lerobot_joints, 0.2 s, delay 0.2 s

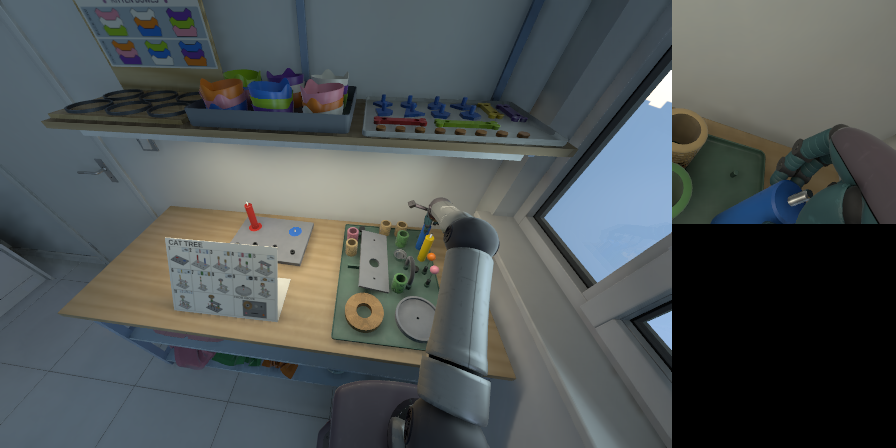R joints 15 70 7 47 -21 27 21, 799 -168 142, 0 0 -100, 94 -35 0, 28, tips 15 27 124, 24 69 125, 6 70 125, -9 40 58, -21 40 53. Torso joints 772. Base. Camera 26 162 862, 72 8 -69, 11 -99 0
{"j1.pos": 15.4, "j2.pos": 69.9, "j3.pos": 6.6, "j4.pos": 47.0, "j5.pos": -20.8, "j6.pos": 27.5, "j7.pos": 20.9, "grip.pos": 29, "thumb_x.pos": 15.5, "thumb_y.pos": 26.7, "thumb_z.pos": 124.1, "index_x.pos": 24.0, "index_y.pos": 68.7, "index_z.pos": 125.0, "middle_x.pos": 5.7, "middle_y.pos": 69.8, "middle_z.pos": 125.1, "ring_x.pos": -9.4, "ring_y.pos": 39.8, "ring_z.pos": 58.3, "little_x.pos": -21.2, "little_y.pos": 40.0, "little_z.pos": 53.0, "t1.pos": 771.6, "forward.pos": 0.0, "left.pos": 0.0, "turn_left.pos": 0.0}

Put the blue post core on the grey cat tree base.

{"j1.pos": 15.5, "j2.pos": 65.3, "j3.pos": 7.7, "j4.pos": 47.8, "j5.pos": -20.2, "j6.pos": 31.2, "j7.pos": 19.5, "grip.pos": 13, "thumb_x.pos": 17.5, "thumb_y.pos": 52.1, "thumb_z.pos": 115.6, "index_x.pos": 22.0, "index_y.pos": 55.1, "index_z.pos": 121.4, "middle_x.pos": 5.7, "middle_y.pos": 54.7, "middle_z.pos": 119.6, "ring_x.pos": -9.8, "ring_y.pos": 41.3, "ring_z.pos": 56.8, "little_x.pos": -21.1, "little_y.pos": 40.8, "little_z.pos": 51.3, "t1.pos": 771.7, "forward.pos": 0.1, "left.pos": 0.2, "turn_left.pos": 0.0}
